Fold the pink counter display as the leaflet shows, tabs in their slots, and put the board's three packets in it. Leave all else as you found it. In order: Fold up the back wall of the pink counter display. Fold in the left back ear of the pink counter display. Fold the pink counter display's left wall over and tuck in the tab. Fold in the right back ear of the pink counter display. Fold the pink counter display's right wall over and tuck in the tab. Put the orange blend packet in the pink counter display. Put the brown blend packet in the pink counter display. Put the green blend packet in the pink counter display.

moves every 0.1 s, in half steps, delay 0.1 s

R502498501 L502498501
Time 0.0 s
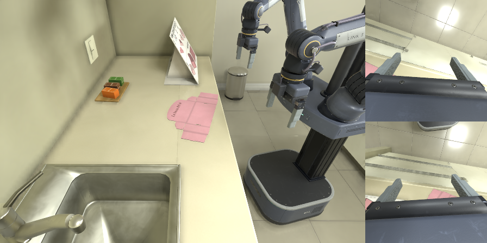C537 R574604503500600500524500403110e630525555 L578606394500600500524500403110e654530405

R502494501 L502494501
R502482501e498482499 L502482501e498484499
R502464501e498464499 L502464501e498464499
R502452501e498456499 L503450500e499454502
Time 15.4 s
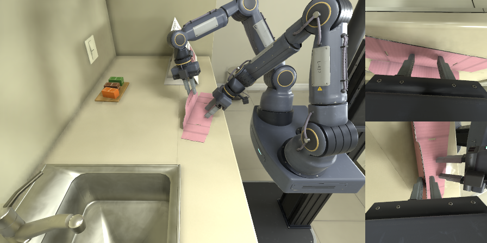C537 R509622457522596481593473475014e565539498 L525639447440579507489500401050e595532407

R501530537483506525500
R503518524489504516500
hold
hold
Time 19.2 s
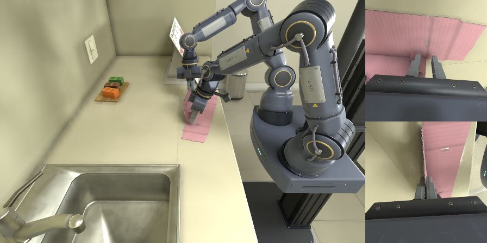C537 R509627463508595471595484473001e571537502 L507635430470595508473500404024e568532378

L494498501501502498500
L514498459502502490500
L527498423504502481500
L519498421516502477500
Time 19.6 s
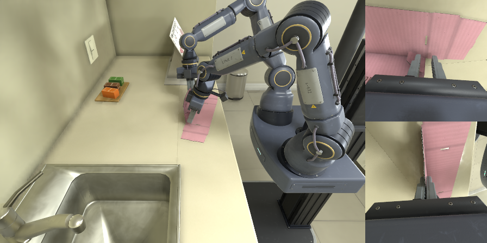C537 R509627463508595471595484473001e571537502 L508635424478597510472503404024e566533373

L506502436525504478500
L499504446529504479500
L497502452530504477500
L496502453529504479500
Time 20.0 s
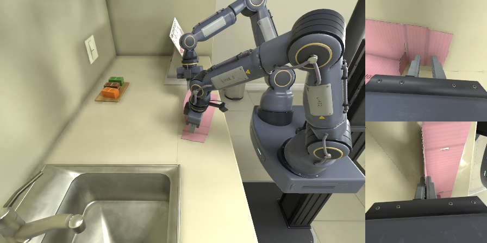C537 R509627463508595471595484473001e572537502 L508636413492596527472524407024e564535358

L496502453531504480500
L496502453531504480500
L496502453531504480500
L495500455530504482500
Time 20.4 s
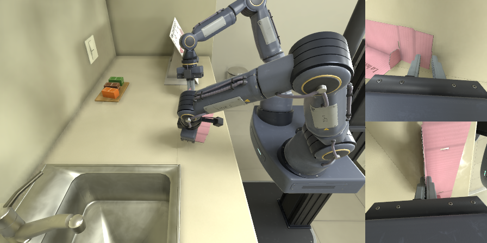C537 R509627463508595471595484473001e572537502 L507636402508587548475549416024e560541344

R503502500499500502500 L497498456528504481500
R505490506487500505500 L499498473518502488500
R506478512475500507500 L502500494
R505480513481500506500 L510498524
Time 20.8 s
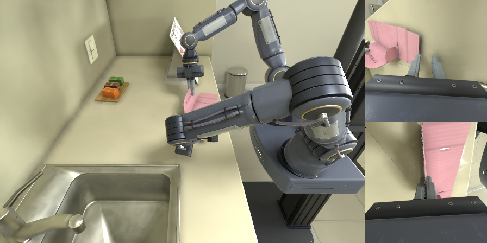C537 R509626464506593465595484474001e573537503 L506636395517576562480565426024e557548335

L513498541
R501504496506500499500 L510496531
R500512490512500496500 L505492513
R499514487515500496500 L505486513
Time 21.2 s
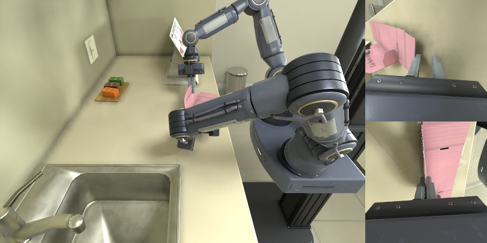C537 R509625464505593463595484475001e575537505 L507636401517577562479564426023e556547336

R500514490517500497500 L508480520
R501510496 L511468530500500503500
L515460542502498504500
R504504501500500503500 L519466557502496504500
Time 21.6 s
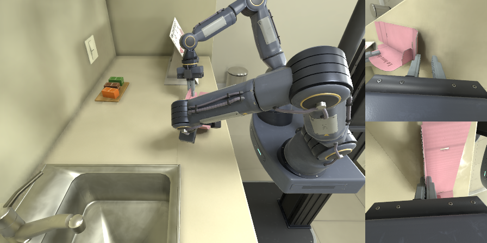C537 R509627463508595471595484473001e572537502 L509630406516577562479564426023e558545338

R506504499503500510500 L520476565501494506500
R511502498504500515500 L521488568501496506500
R512502496506500519500 L519496564502496504500
R511504498504500515500 L514510546
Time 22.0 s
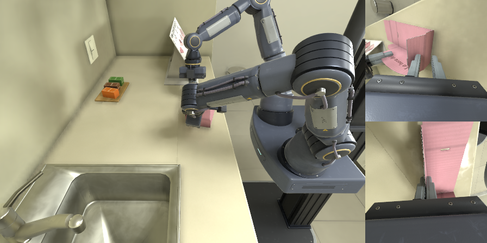C537 R510627462500596473596493473001e575536502 L513626420512576563479564426024e561541342

R508504499502500511500 L511518530499500502500
L508520520487500505500
L507518515473500508500
L504514508467500509500
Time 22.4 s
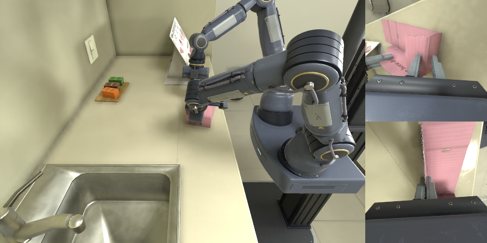C537 R511627462493597475596500473001e580534502 L515629427509581559478559422024e559541347

L502512504464500509500
L502514501463500511500
L502518501462500512500
L503522500463500511500
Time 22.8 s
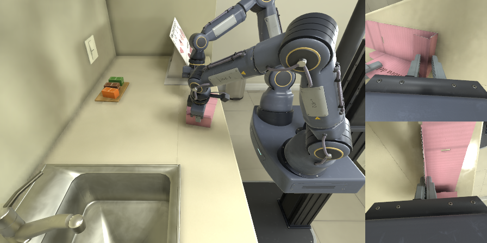C537 R511627462493597475596500473001e580534501 L515632428503594535475535410024e561536359

L501526498463500511500
L499526494463500511500
L500522493464500509500
L499512494478500507500
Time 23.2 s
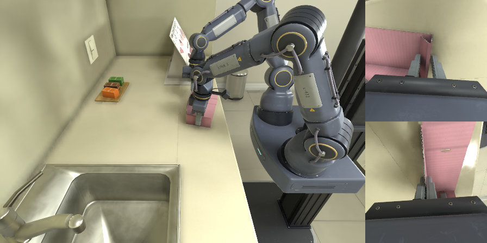C537 R511627462493597475596500473001e580534501 L515638428495600509473507404024e562535374

hold
hold
L501502496499500502482
hold
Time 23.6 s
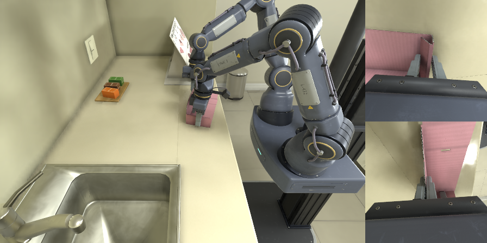C537 R511627462493597475596500473001e580534501 L515639428493600502473500404025e562535379

hold
hold
hold
hold
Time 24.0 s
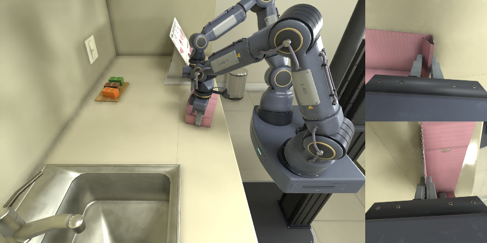C537 R511627462493597475596500473001e580534501 L515638427493600502473500404014e563535379

hold
hold
hold
L505502503501500498497
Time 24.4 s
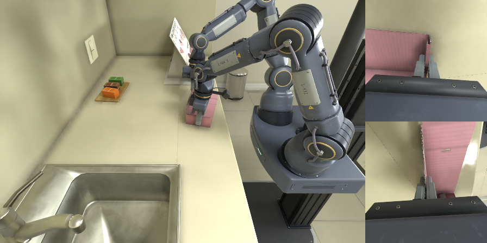C537 R511627462493597475596500473001e580534501 L514638426493600501473499404006e563535379

hold
L503506502
L503512502
L504518501
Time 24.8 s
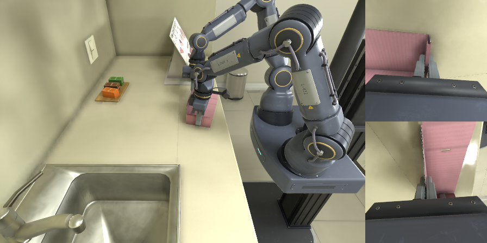C537 R511627462493597475596500473001e580534501 L514638426493600501473499404006e563535379

L504522501
L504524501
hold
L504520501
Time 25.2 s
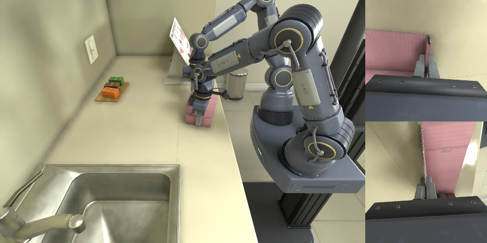C537 R511627462493597475596500473001e580534502 L514639426492600501473499404006e562535379

L504514501
L504510501
hold
hold
L501500498500500500505
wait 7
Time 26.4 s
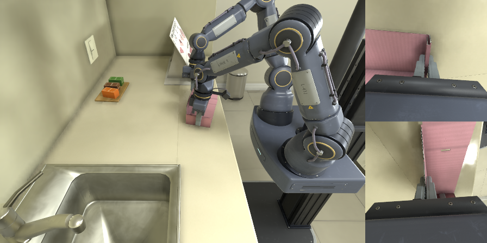C537 R511627462493597475596500473001e580534502 L514639426492600501473499404006e563535379

L501498498500500500518
hold
hold
hold
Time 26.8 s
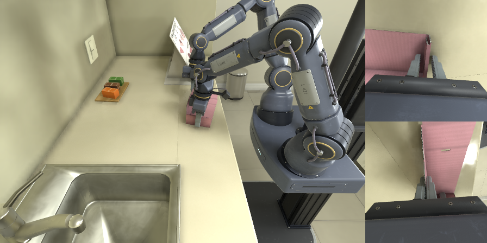C537 R511627462493597475596500473001e580534501 L514639426493600501473499404024e563535379

R500504493 L502500494
R493502468 L496504471501500498500
R487502442 L487506445
R483502430 L482504431
R483500430 L484498433
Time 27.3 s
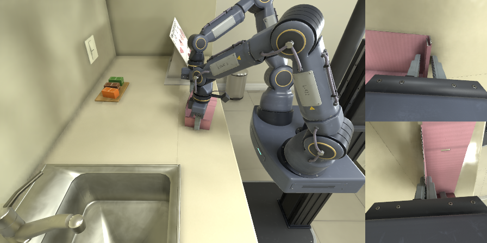C537 R509627456494597475596499473001e576534500 L513640420493600502473500404024e562535375

R484500433 L484494435
R484500433 L484496435
R484498433 L484496433
R485498441 L485486441500502500500
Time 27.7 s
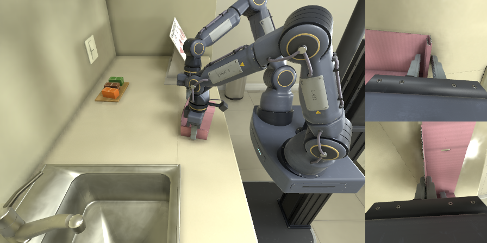C537 R505627441494597475596499473001e568536494 L509639406493600502473500404024e563534367

R494498464 L494450464502506501500
L500422486502514501526
R503498500 L500436493502524501500
L492468490503532502500
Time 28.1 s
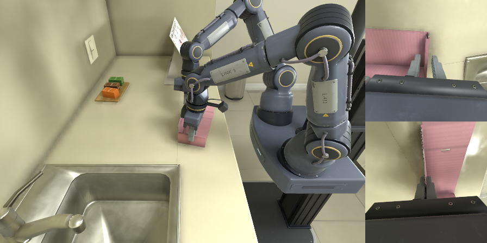C537 R503627433494597475596499473001e564537490 L507630397493600503468501405024e569532359

L488486486503536502500
L486492485503534502500
L488494486505534503500
L490496486505536503500
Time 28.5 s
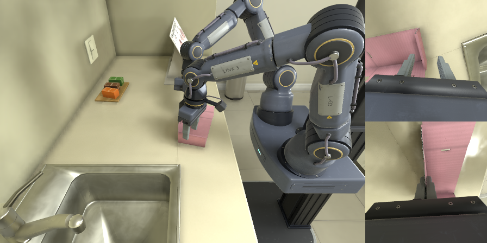C537 R503627433494597475596499473001e564537490 L504625395493599508445502417050e570532355

L489496488503536502500
R502500501500502500523 L487496491503536502500
R499500502500502497500 L487496494505536503500
R497500500499500494500 L489496495505534503500
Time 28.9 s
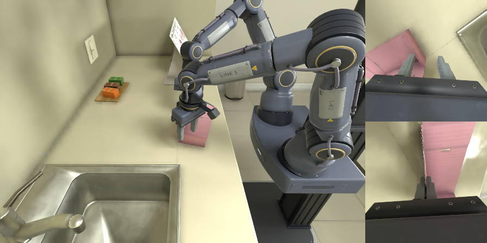C537 R503627433494597475596499473001e564537490 L501624392494599513424504435050e568534351

R500500500 L490498498503536502500
R505498511498500499500 L489500502503536502500
R513492548498500496500 L488500504505534503500
R520486580499504494500 L488498506505534503500
